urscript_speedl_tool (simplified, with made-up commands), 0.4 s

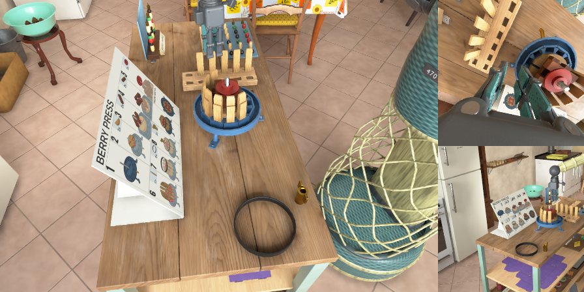R -28 520 828, 0 100 0, 32 -1 -95, 25. Base. Camera 726, -1 77 64, 100 1 0

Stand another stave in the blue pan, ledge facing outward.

speedl(in_tool([-0.053, -0.245, 0.057, -0.01, 0.00, 0.41]), a=5)
rq_move(198)
set_base([0.000, 0.000, 0.000])
